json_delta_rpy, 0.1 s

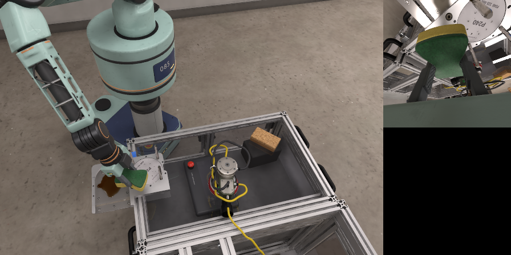R 339 -451 137, 32 12 -94, -34 94 0, 41. Camera 722 -705 939, -32 53 -78, 85 53 0

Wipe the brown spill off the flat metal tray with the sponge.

{"arm": {"position": {"x": -15.2, "y": -7.7, "z": -11.3}, "rotation": {"roll": 0.1, "pitch": -0.1, "yaw": 1.4}, "grip": 0.50}}
